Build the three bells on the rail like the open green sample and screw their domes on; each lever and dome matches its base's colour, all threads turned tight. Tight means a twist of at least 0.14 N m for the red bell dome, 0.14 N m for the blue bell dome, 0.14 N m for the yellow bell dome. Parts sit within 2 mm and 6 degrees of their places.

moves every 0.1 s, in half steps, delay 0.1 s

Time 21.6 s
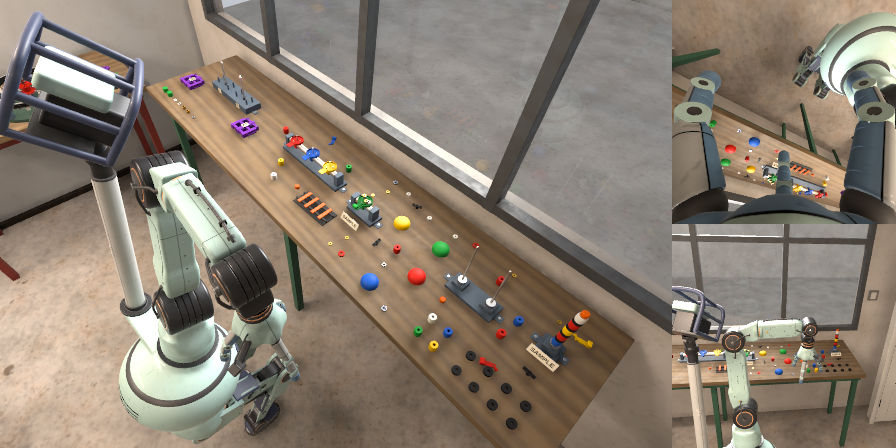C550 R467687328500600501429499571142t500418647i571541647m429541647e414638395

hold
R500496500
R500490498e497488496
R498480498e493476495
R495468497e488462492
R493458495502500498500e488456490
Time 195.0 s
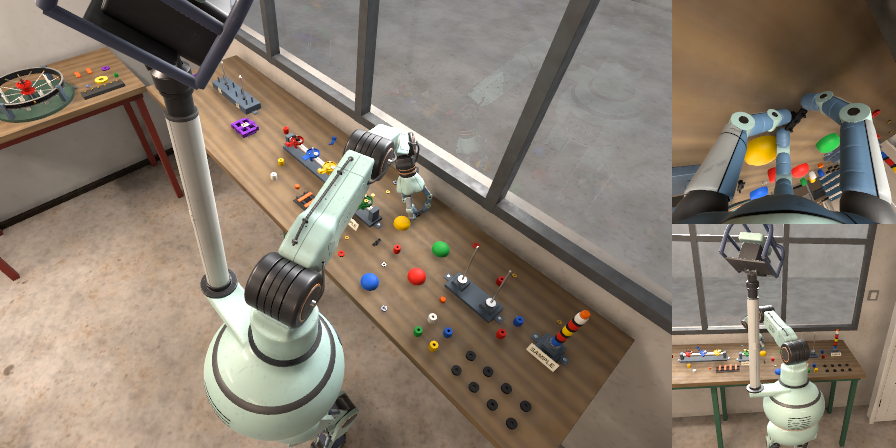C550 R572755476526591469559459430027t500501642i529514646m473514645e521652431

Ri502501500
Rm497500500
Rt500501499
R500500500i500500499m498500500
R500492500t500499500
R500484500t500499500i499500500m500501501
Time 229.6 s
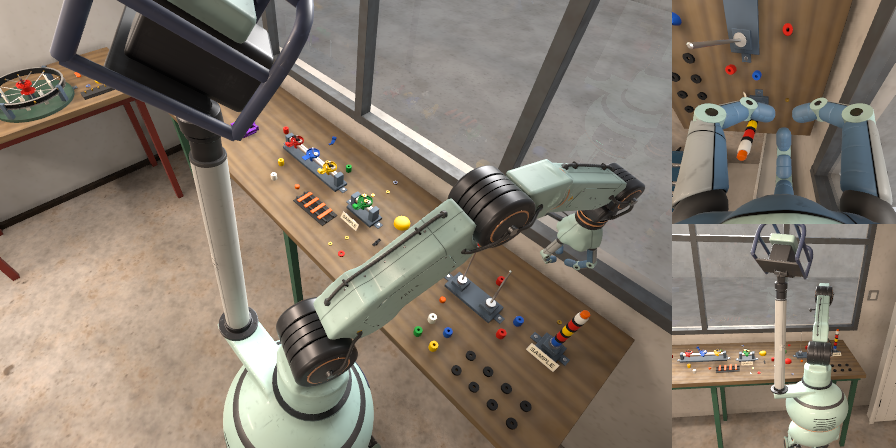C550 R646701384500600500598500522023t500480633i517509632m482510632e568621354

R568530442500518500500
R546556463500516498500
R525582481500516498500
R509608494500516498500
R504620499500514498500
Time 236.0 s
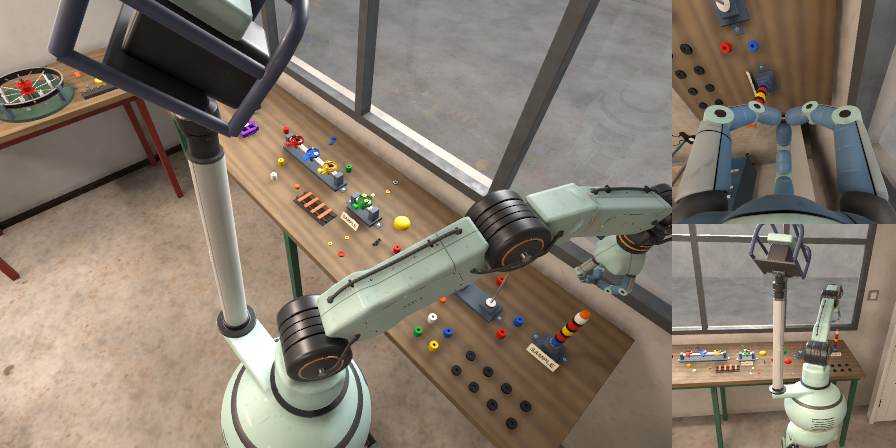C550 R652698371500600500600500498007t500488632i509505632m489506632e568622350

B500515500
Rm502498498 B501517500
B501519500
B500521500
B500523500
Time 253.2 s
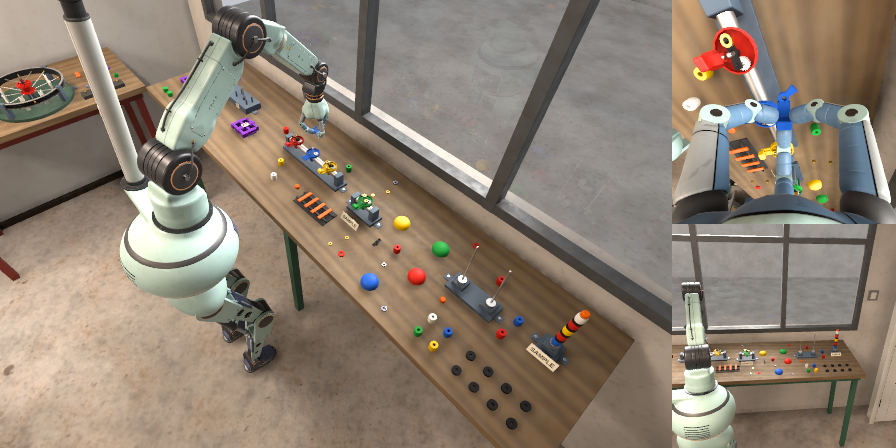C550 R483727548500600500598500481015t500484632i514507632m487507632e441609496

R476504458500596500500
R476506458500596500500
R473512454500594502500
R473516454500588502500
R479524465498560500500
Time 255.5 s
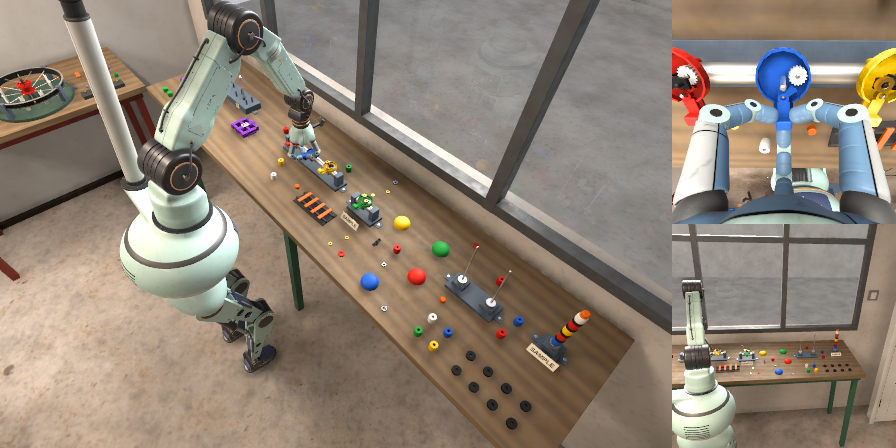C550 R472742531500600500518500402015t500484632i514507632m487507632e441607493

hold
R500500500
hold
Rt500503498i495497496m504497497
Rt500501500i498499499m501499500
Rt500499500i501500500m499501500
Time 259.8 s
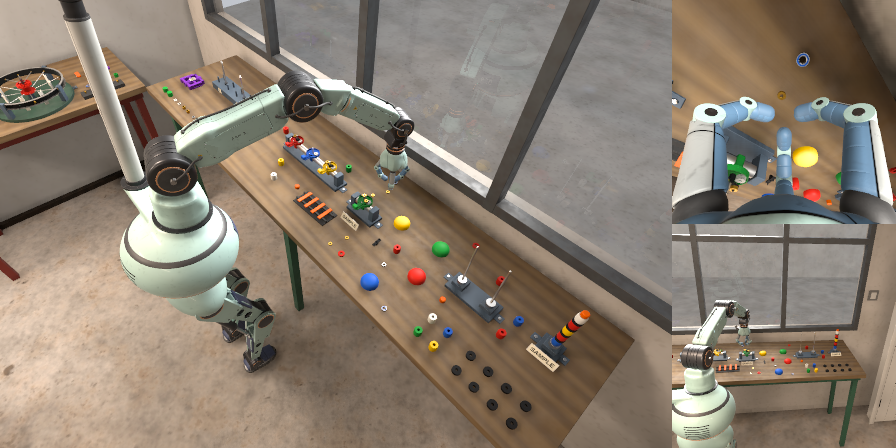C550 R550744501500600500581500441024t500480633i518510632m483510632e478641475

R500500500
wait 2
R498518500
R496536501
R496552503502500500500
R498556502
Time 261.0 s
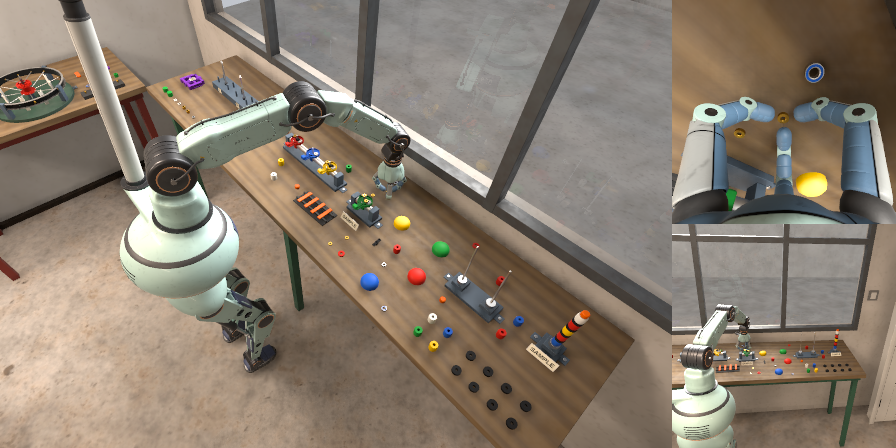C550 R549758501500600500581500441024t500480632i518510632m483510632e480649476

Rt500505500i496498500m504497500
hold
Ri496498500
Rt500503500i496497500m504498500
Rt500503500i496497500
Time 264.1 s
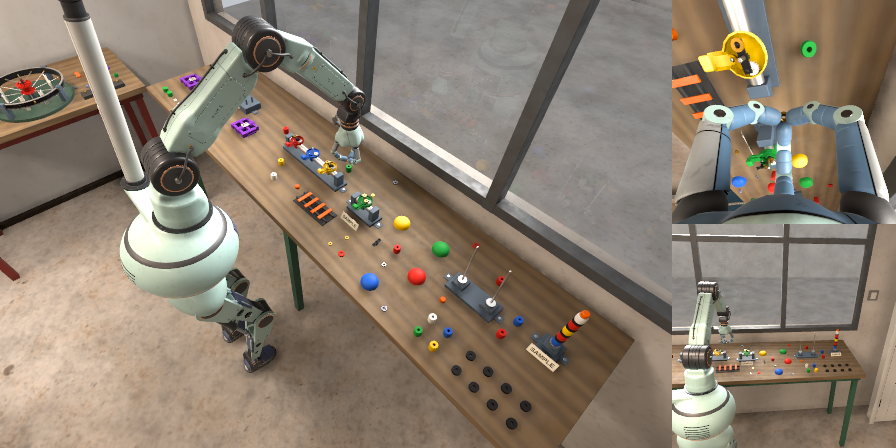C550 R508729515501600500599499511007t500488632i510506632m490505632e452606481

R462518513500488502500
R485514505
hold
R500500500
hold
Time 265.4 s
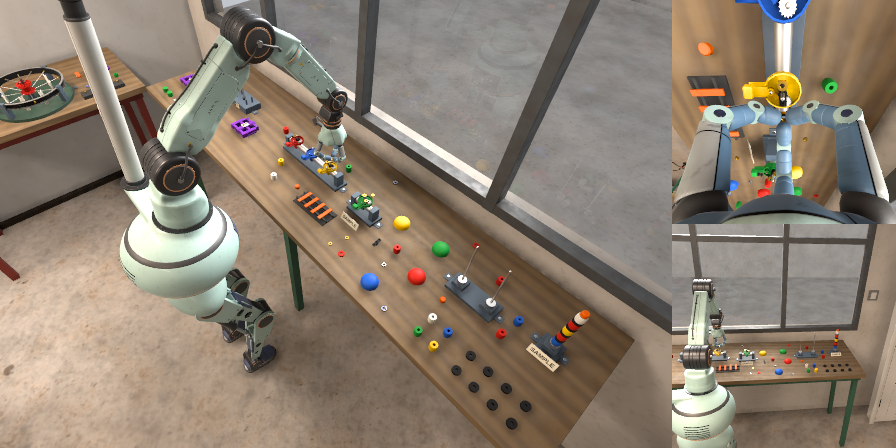C550 R499731517500600500598500520007t500488632i510505632m490505632e449605482

hold
hold
R500510500
R500522500
R500524500
R500520500
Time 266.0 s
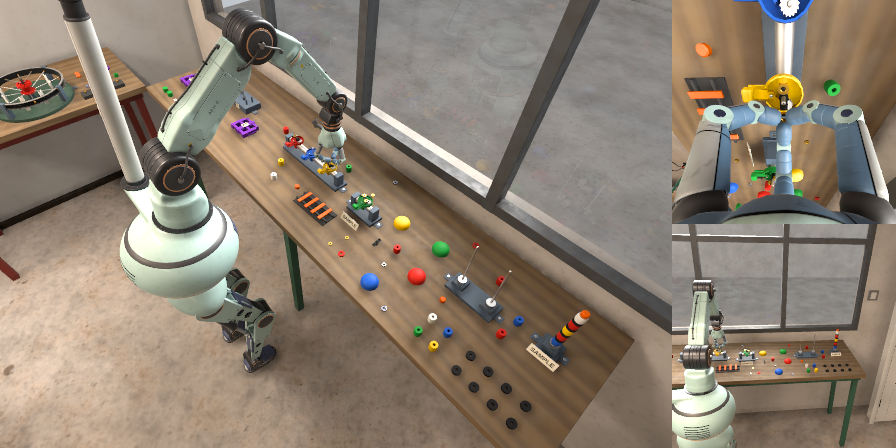C550 R499734517500600500598500520007t500488632i510505632m490505632e451607483

R500518500
R500518500
R500510500
hold
hold
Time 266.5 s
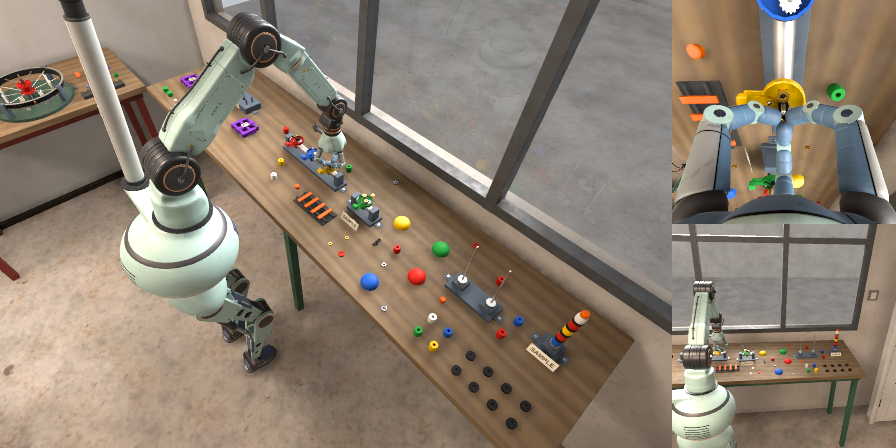C550 R499738516500600500598500520007t500488632i510505632m490505632e452609484

Rt500501499i499500499m501499499
Rt500500501i499500500m501500500
Rt500498500i502501500m498501500
Rt500495500i504502500m496502500
Rt500494500i506503500m494504500
Ri505503501m495503501
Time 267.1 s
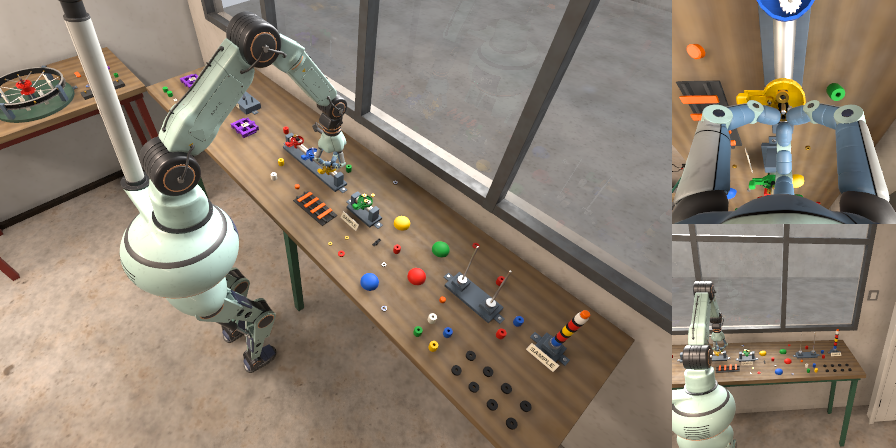C550 R499738516500600500598500520012t500485632i512506632m488506632e452609484

Rm496502501
Ri501502501
R500496500
R500488500
R500478500
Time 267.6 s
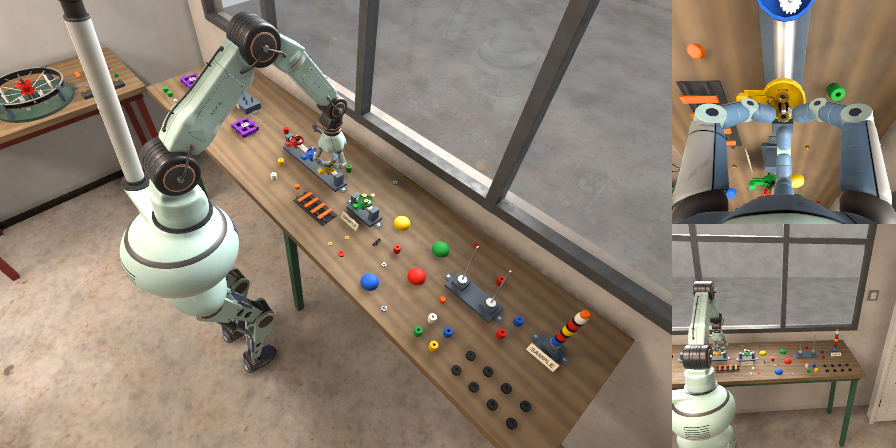C550 R499737516500600500598500520021t500481632i516509633m484509632e452608483

R500468500
R500466498
R500470500
R500480500
hold
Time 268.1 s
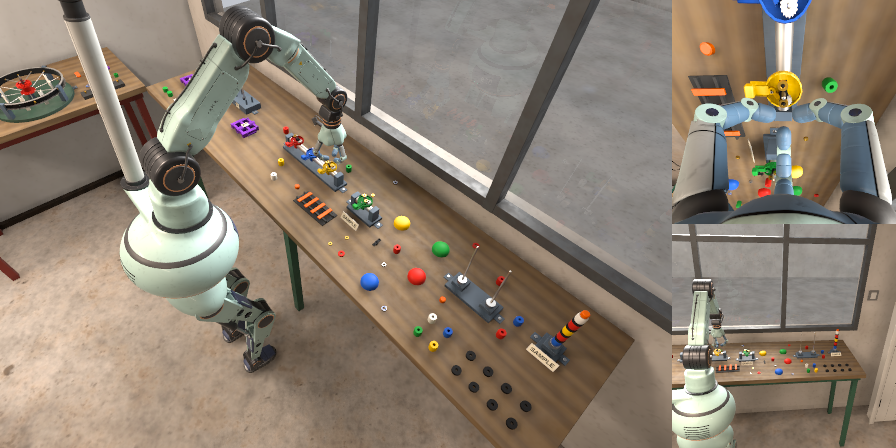C550 R499729516500600500598500520021t500481632i516509633m484509632e449604481

R500498500
hold
hold
R506500489t500497500i503501500m498502500
R515498473502502500500
R527496448502508500500
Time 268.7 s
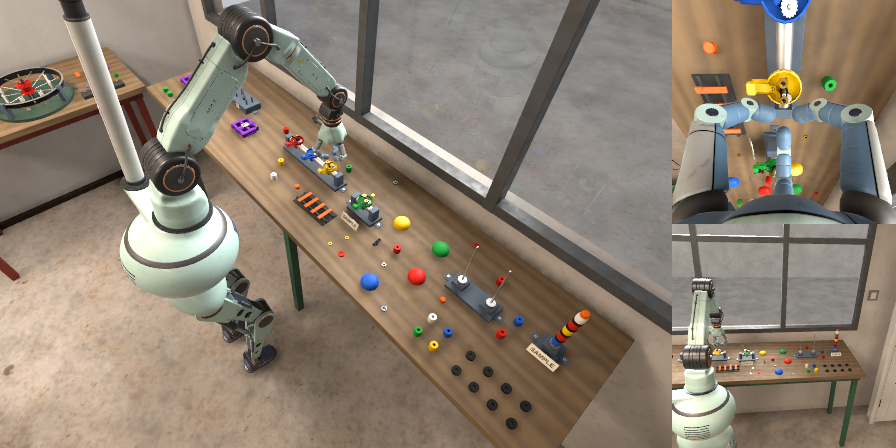C550 R499729516500600500598500520022t500481632i516510633m483509632e449604481

R535494428500516500500
R544492410498528500500
R550492399498536500500
R553494394500538500500
R555496394500538500500
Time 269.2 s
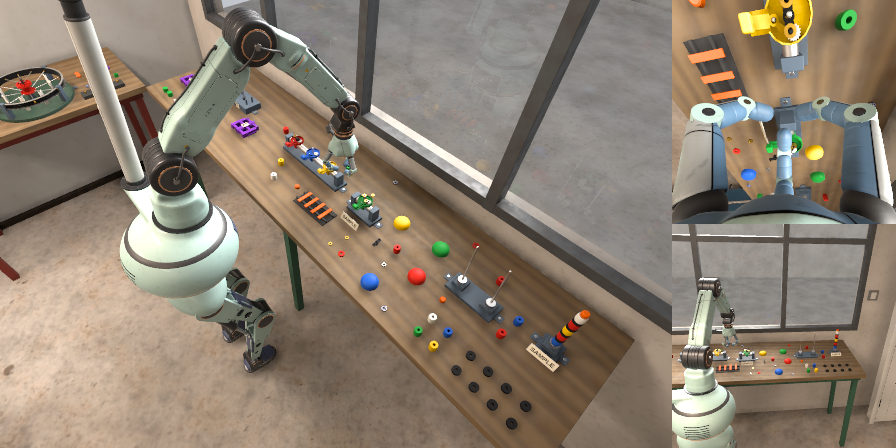C550 R509727496500600500600500500027t500478632i519510633m482511633e453602471

R553500394500540500500
R553504394498540498500
R551508396498538498500
R550512399500538500500
R549526405500538500500
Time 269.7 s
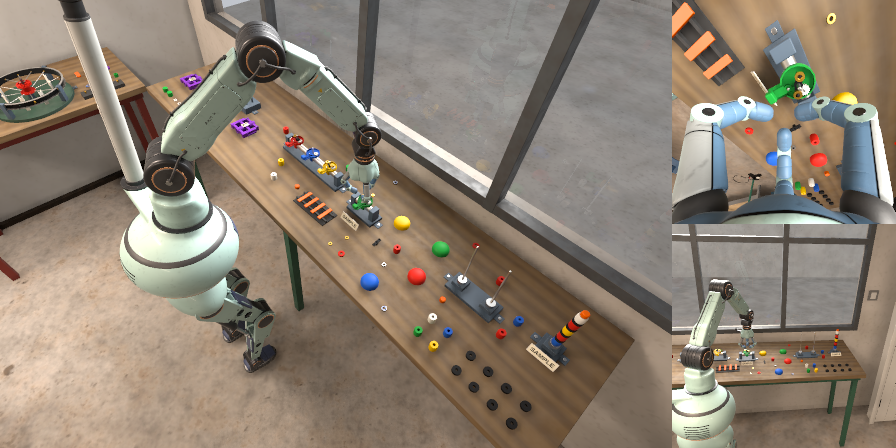C550 R525728464500600501592500461027t500478632i519510633m482511633e463606455

R546544412498536500500
R538556423498528498500
R531554439500520498500
R521542459500512498500
R514530475
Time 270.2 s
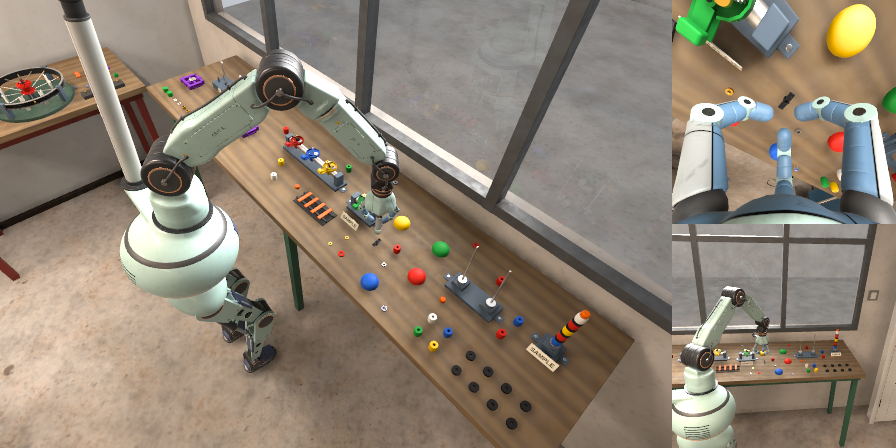C550 R535740444500600501578501438027t500478632i519510633m482511633e473617446

R506516489
hold
hold
hold
hold
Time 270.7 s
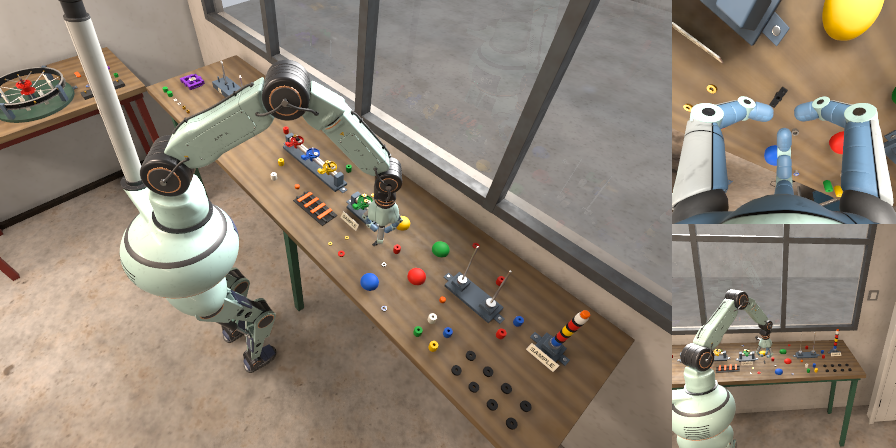C550 R536743441500600500578500437027t500478632i519510633m482511633e474619446

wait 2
R498510500500504500500
R496526499500508500500
R494544499500510500500
R494556499500512500500
R496552499500510500500
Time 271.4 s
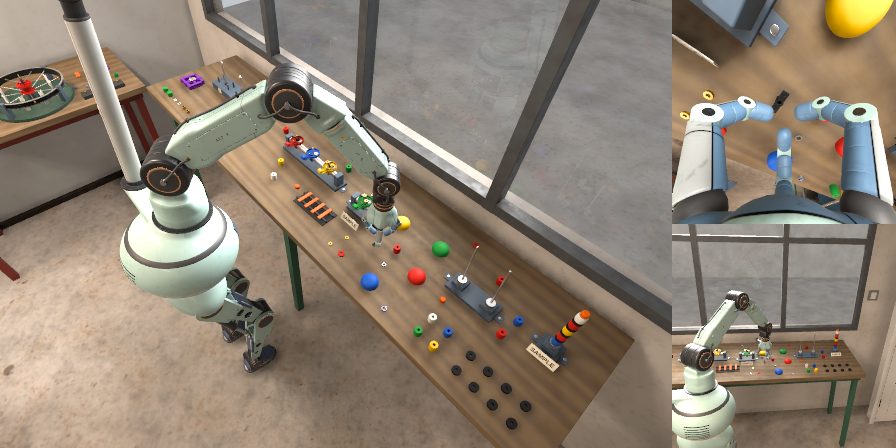C550 R535749441500600500574500433027t500478632i519510633m482511633e477623446

R498540498
R500526500500500500500
R500518500
R500510500
hold
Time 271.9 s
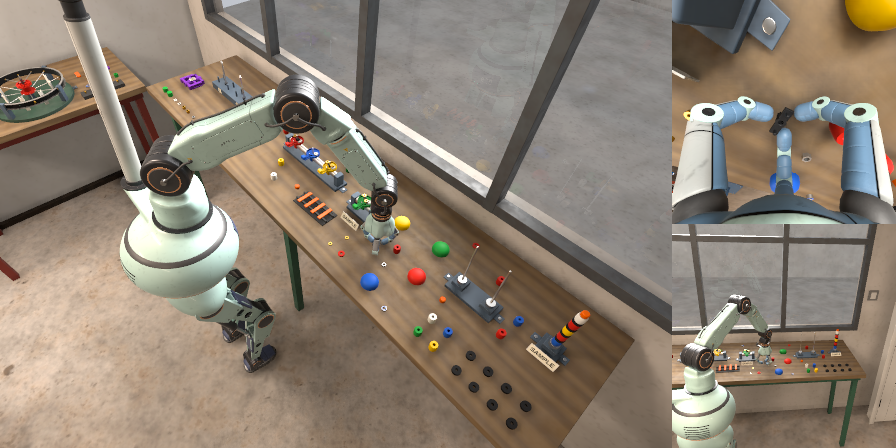C550 R535758441500600500572500431027t500478632i519510632m482511632e479628446

hold
R500498500t500500501m499500501
R500492500
R500492500
hold
R500498500
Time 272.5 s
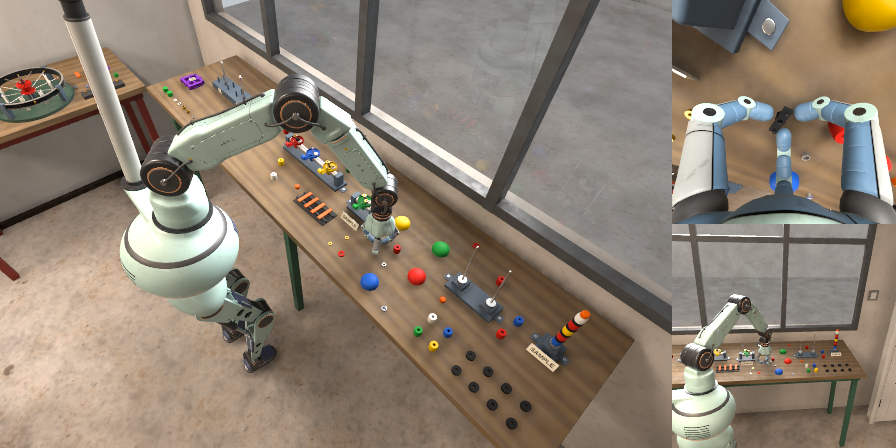C550 R535757441500600500572500431027t500478633i519510633m481511633e479627446

hold
Rt500506500i496498500m505498500
hold
Ri495498500m505497500
Rt500504500i495498500m505497500
Rt500499500i496497500m505497500
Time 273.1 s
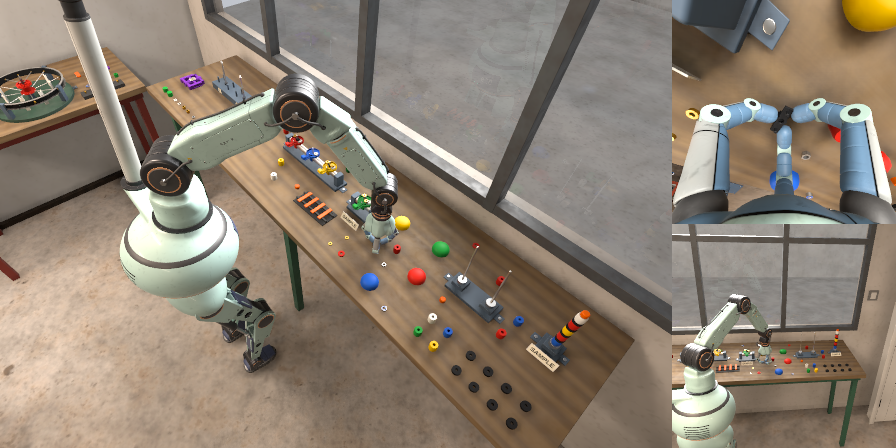C550 R535756441500600500572500431017t500484633i514509633m486508633e479627446

Rt500500499i499499499m502499499
Rt500502498i499498498m501498498
R500494500t500505498i499498499m501498498
R500486500i499498499
R500476500
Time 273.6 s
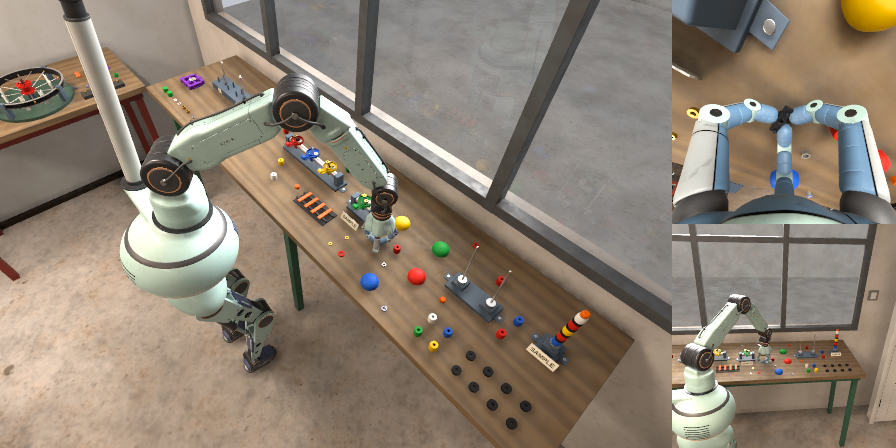C550 R535755441500600500572500431014t500484633i512508632m488507632e478626446

R500470500t500503498
R500470500
R500476500
R498486500
hold
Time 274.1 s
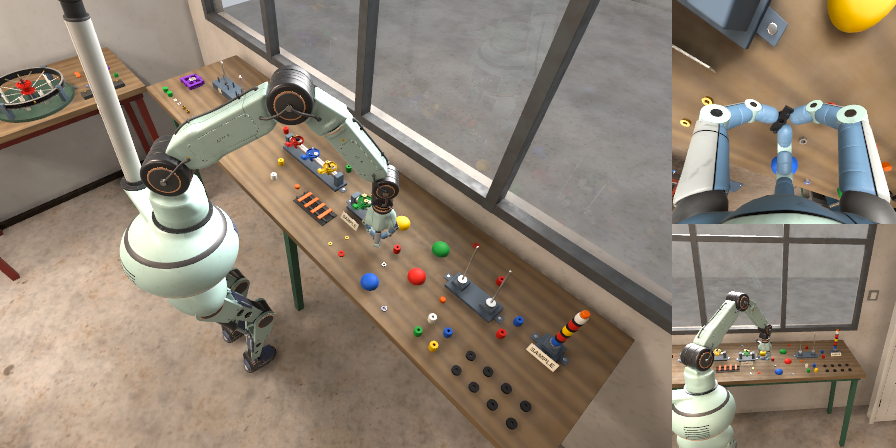C550 R535749441500600500572500431013t500484633i512508632m489508632e476622446

hold
hold
R500484500
R498466502500498500500
R492452514500492500500
R483444530500486500500
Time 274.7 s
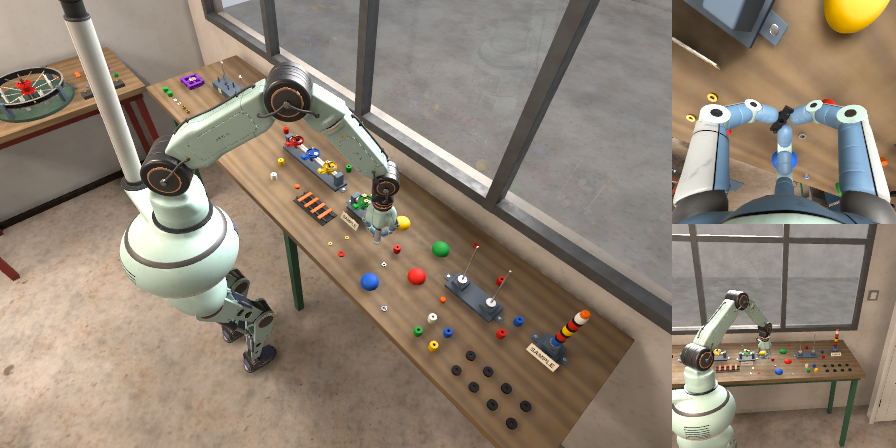C550 R535745441500600500573500431013t500484633i512508632m489508632e474619446

R470440555500474500500
R458442577498462500500
R447452596498454502500
R443464605500452502500
R441480607500450502500
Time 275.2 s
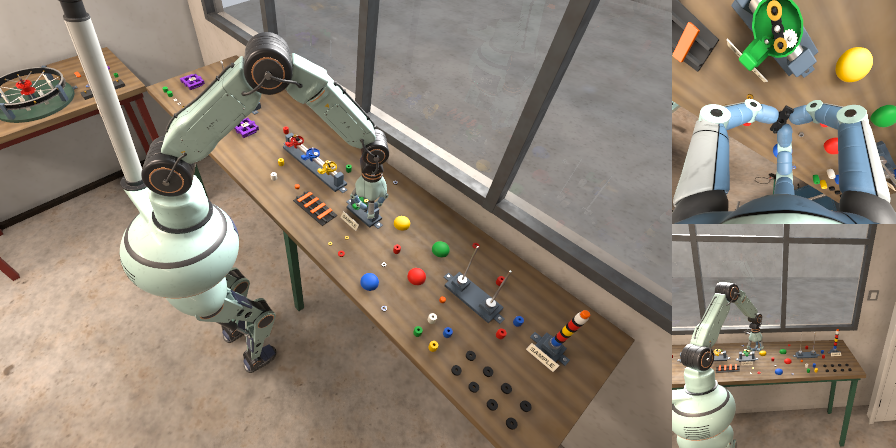C550 R525730458500600499589500454013t500484633i512508632m489508632e463606454

R441492607500450500500
R440498611502448500500
R438498612502448502500
R438498612500450502500
R438498612500450502500
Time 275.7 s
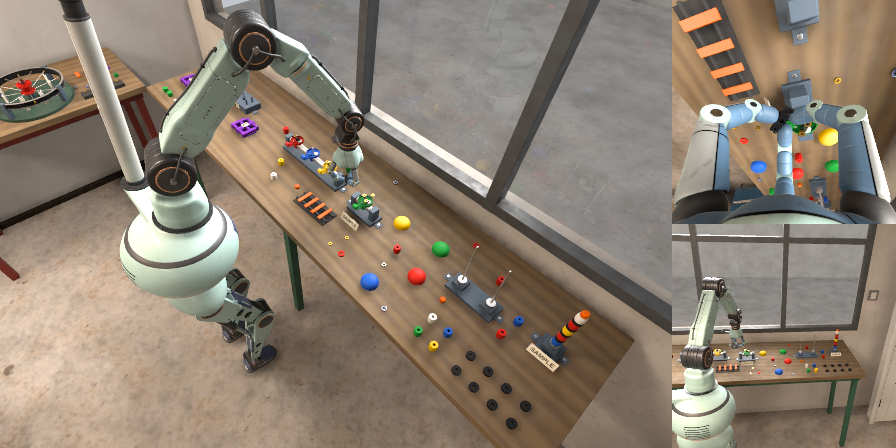C550 R508727490500600500600500505013t500484633i512508632m489508632e451600470

R438502612500448502500
R438506612502448500500
R440508609502450500500
R442508609502454502500
R446508600500464502500
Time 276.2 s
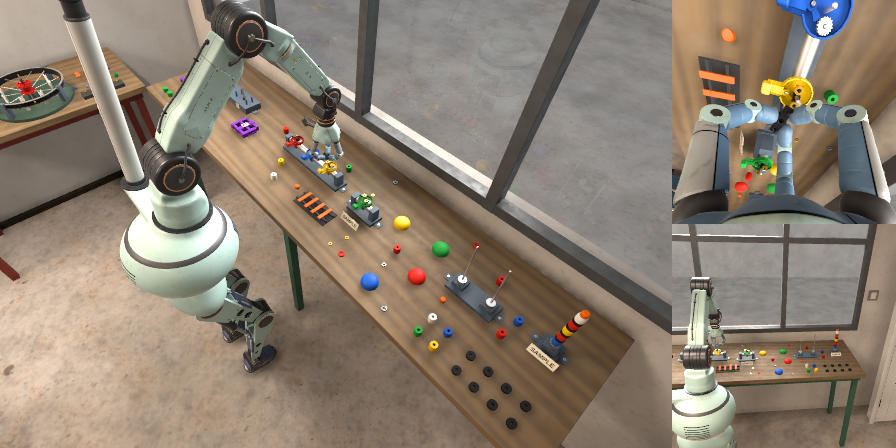C550 R491728521500600499586500551013t500484633i512508632m489508632e444602484

R451508587500476500500
R465510562502486500500
R479510537
R491508516
hold
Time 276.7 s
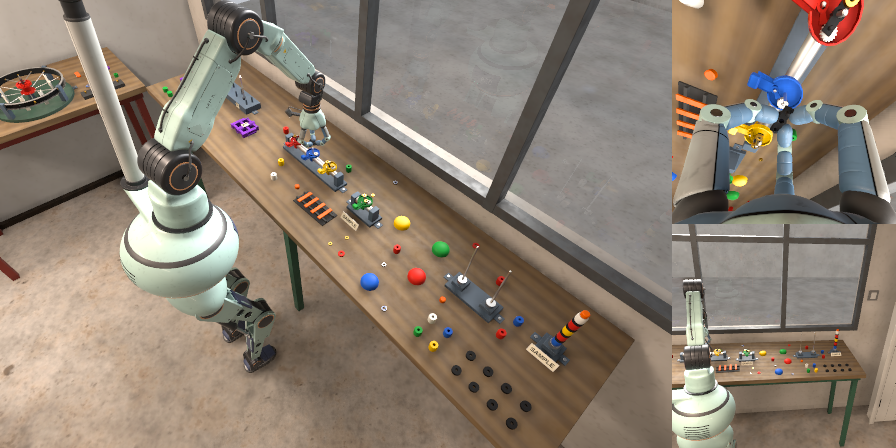C550 R481730538500600500577500564013t500484633i512508632m489508632e441605492

hold
hold
hold
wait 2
R500506500
R500512500500502500500
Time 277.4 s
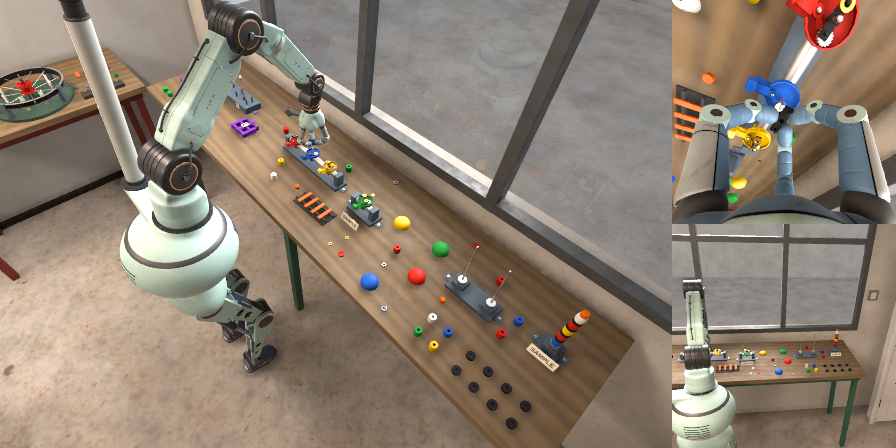C550 R481731538500600500577500564013t500484633i512508632m489508632e441606492

R500516500
R502514502
R500514500
R500514500
R500510500
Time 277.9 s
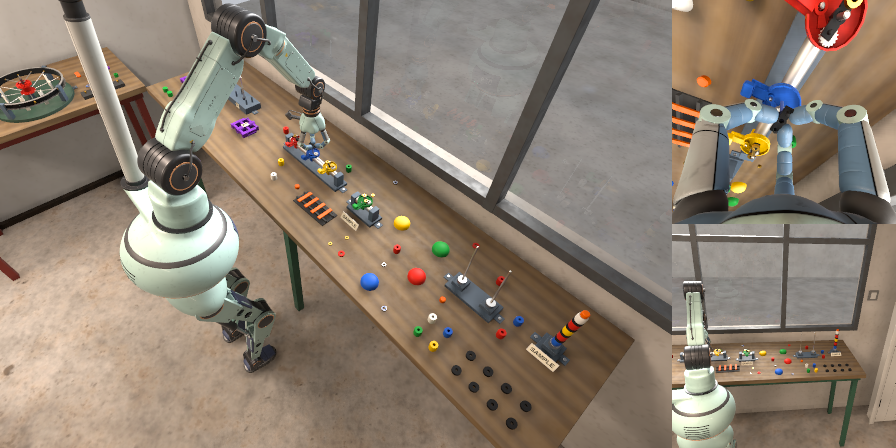C550 R481735538500600500578500563013t500484633i512508632m489508632e442608494

hold
hold
R500508500
R500516500
R500520500
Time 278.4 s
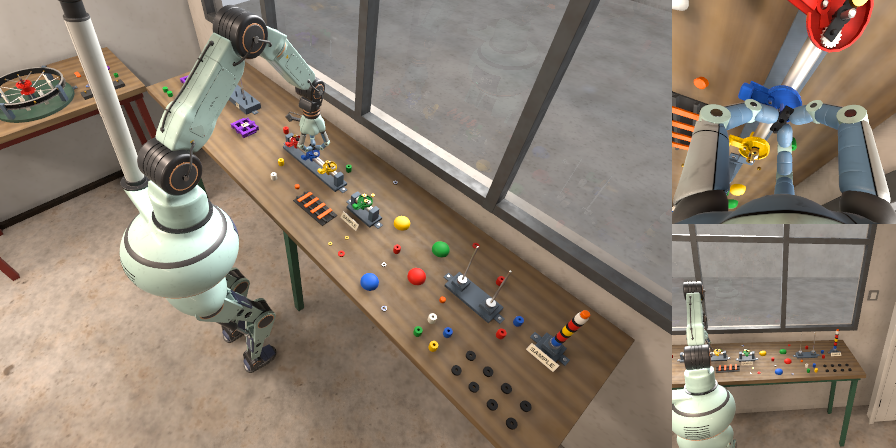C550 R481737538500600500577500563013t500484633i512508632m489508632e443609494

R500518500
R500512500
hold
hold
Rm500498500
Rt500501500i500499500m500499500
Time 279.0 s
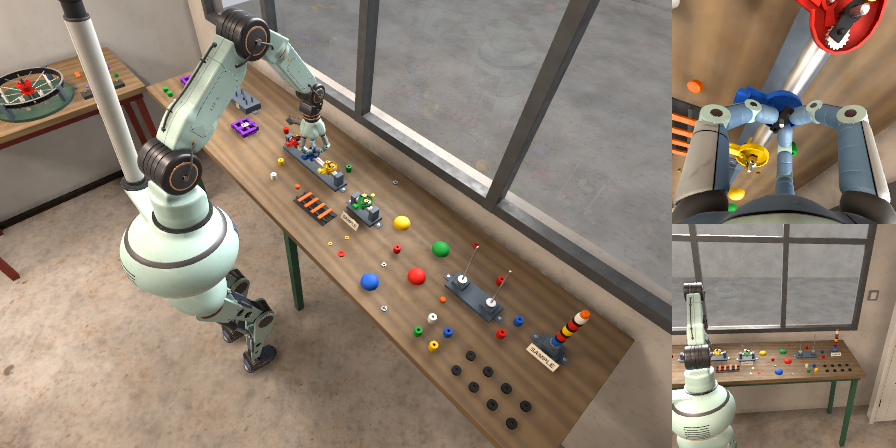C550 R481740538500600500577500563013t500484633i512508632m489508632e444611495

Rt500499500i501501500m499501500
Rt500496500i503502500m497502500
Rt500494500i505502500m495502500
Rm496502500
Ri503501500
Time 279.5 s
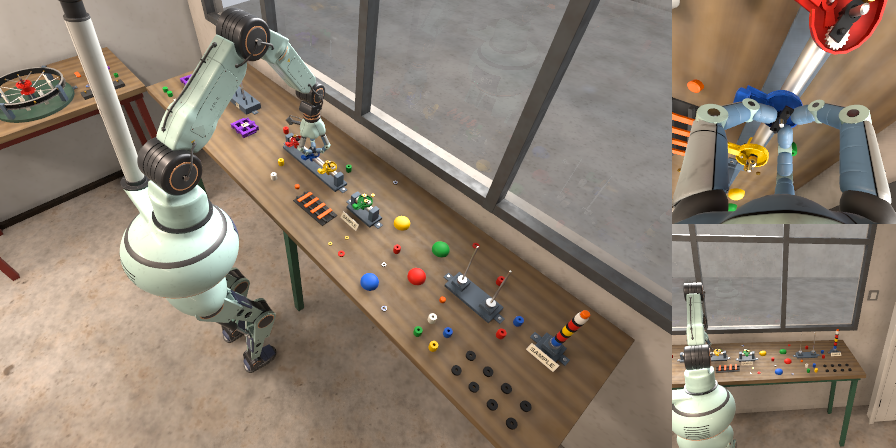C550 R481740538500600500577500563021t500480632i515510632m485509633e444611495

hold
R500500500
R500492500
R500480500
R500464500m498500500
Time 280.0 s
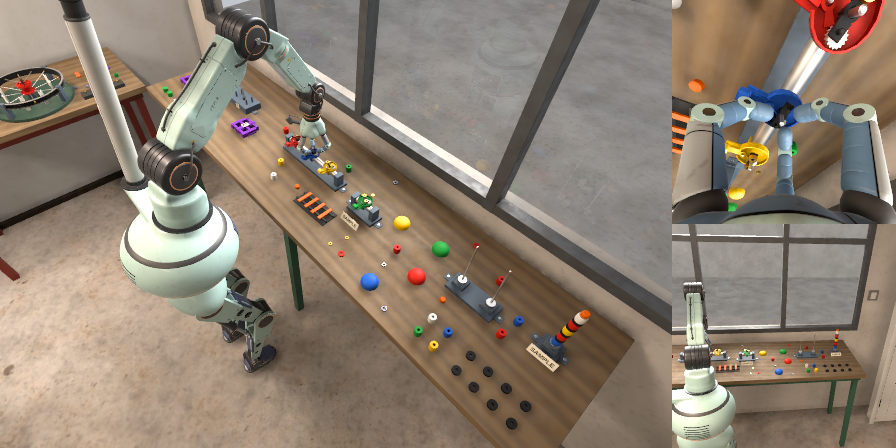C550 R481739538500600500577500563025t500478633i517510632m484511633e444611495

R500456500t500501500
R500460500
R500470500i501500500
R500482500
hold
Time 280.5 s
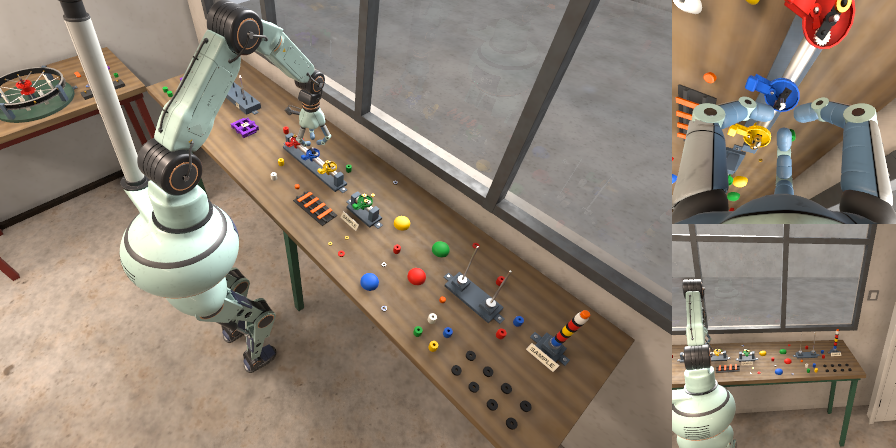C550 R481729538500600500577500563026t500479633i518510632m482511633e440605491

hold
R500500500
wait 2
R511500492500502500500t500501500i499500500m501499500
R527498481500504500500
R548496464500512500500
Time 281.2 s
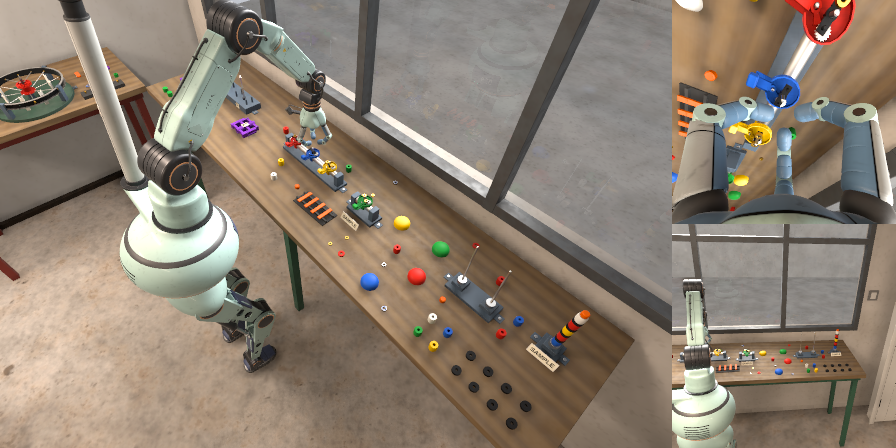C550 R484729536500600500578500562025t500480633i518510632m482510633e441605490

R566494451500524500500
R580492438500538500500
R591492432500546500500
R596498427500550500500
R598506426500550500500
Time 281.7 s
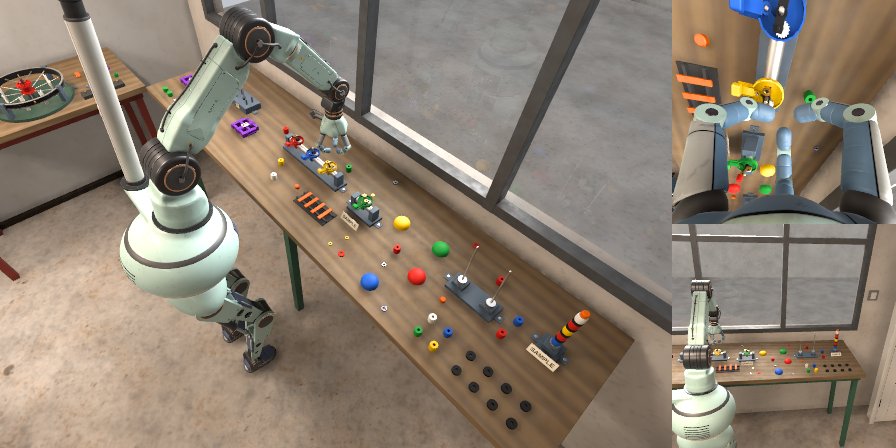C550 R506727520500600500595500531024t500480633i517510632m483510633e451607482

R594514429500550500500
R593520431498550500500
R589528432498548498500
R585534435500546498500
R565546449500538498500
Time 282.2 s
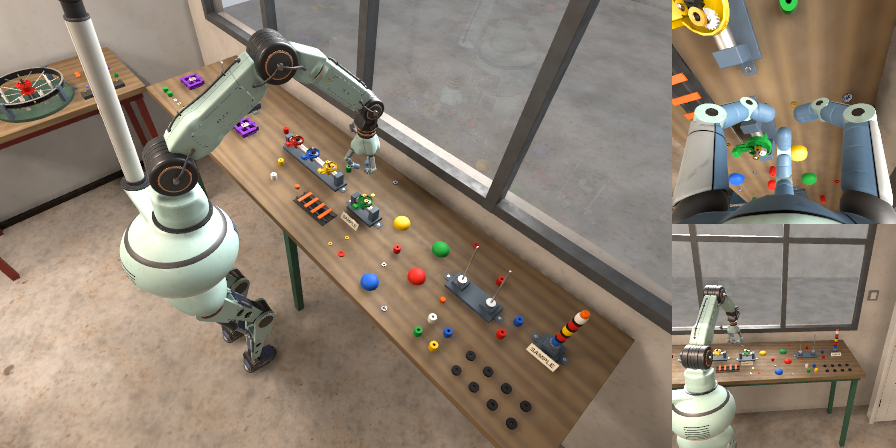C550 R530733501499600500599501486024t500480633i517510632m483510633e466618475

R543556467500526498500
R522552486500514498500
R507538497
R500518500
R500506500500500500500
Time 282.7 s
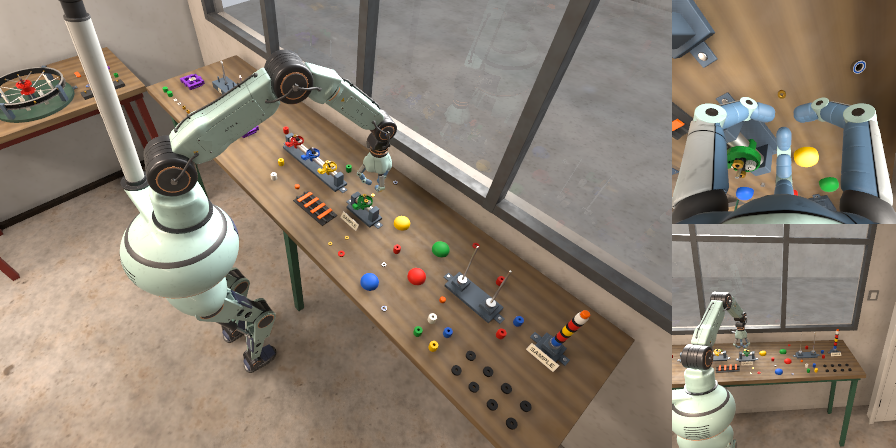C550 R536744497500600500596500473024t500480633i517510632m483510633e472627474

hold
hold
hold
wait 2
R498516500
R496536501
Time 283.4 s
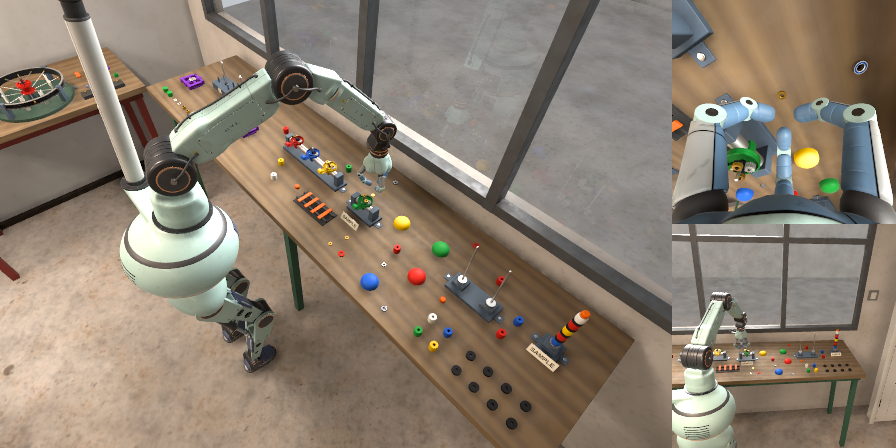C550 R536745497500600500596500473024t500480633i517510632m483510633e472628474

R496552503
R498558502
R498546500
R498528498
R500512500
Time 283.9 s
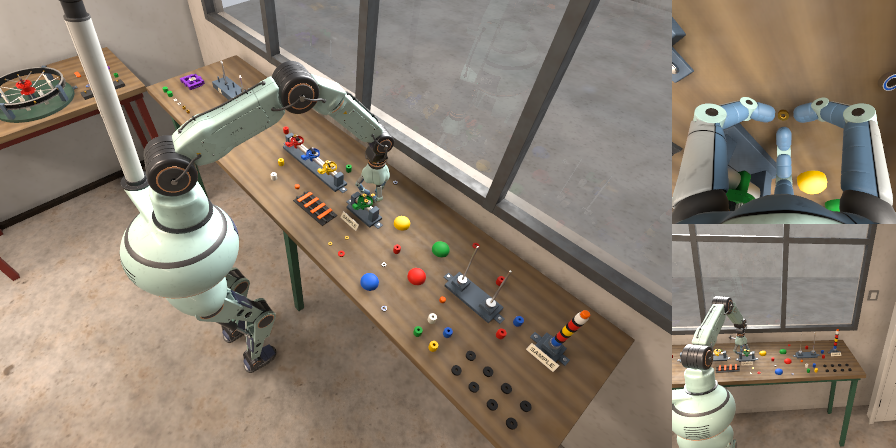C550 R535757497500600500596500473024t500480633i517510632m483510633e475635475

R500504500
hold
Rm500501500
Rt500504500i496497500m504498500
hold
Rt500504500
Rt500504500i496498500m504498500
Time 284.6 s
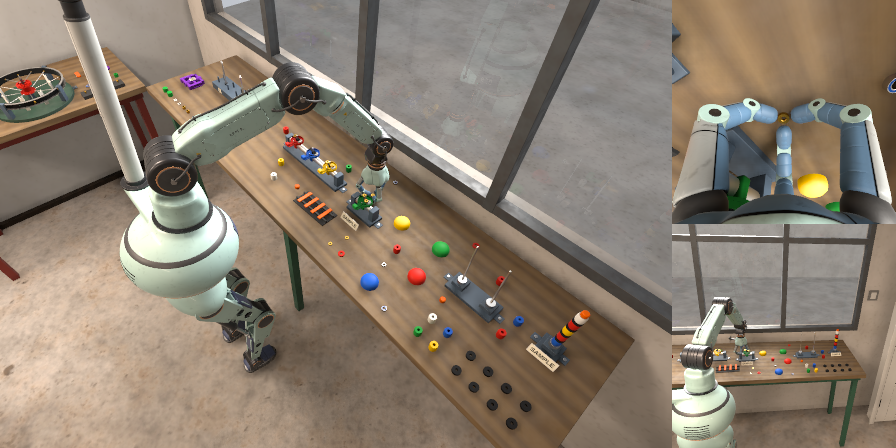C550 R535758497500600500596500473016t500484632i514508632m486508632e476636475

Ri496498500m504498500
Rt500503500
Rt500504500i496498500m504498500
Ri500500501m501499500
Rt500500499i498499499m502499499
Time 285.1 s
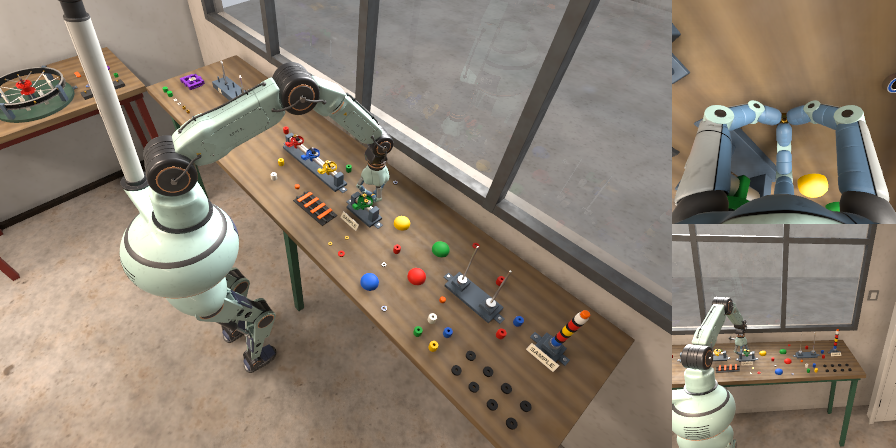C550 R535758497500600500596500473008t500488632i511506633m490506632e475636475

Rt500500498i497498497m503498497
R500502500
R500496500t500501499
R500488500i498499499m502499499
R500476500
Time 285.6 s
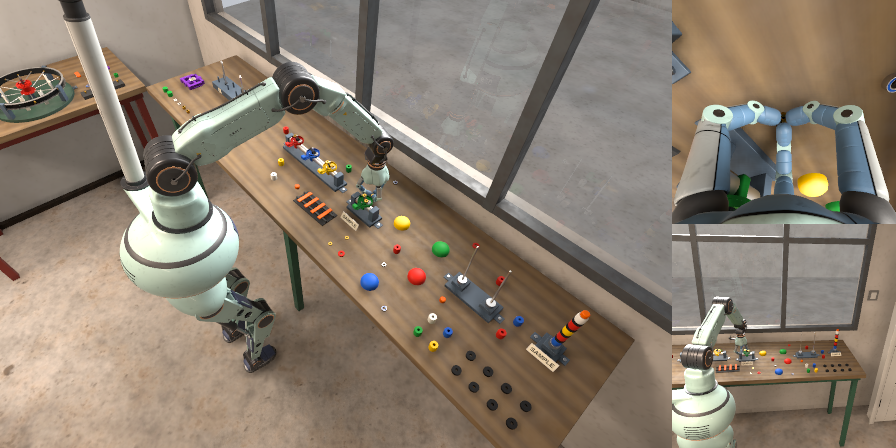C550 R535757497500600500596500473008t500487631i510506631m490505631e475635475

R500470500
R500470500
R500474500
R500486500
hold
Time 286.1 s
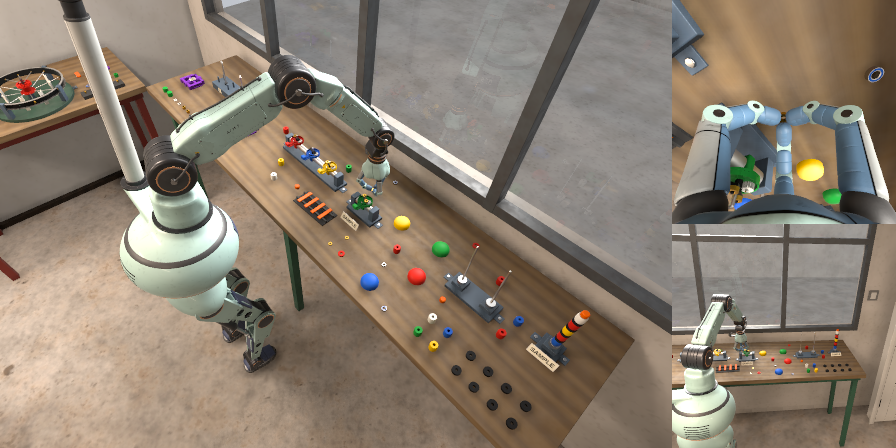C550 R535750497500600500596500473008t500487631i510506632m490505631e474631475

R500500500
hold
R500496500
R500486500
R500470500500496498500
R494448503500486498500
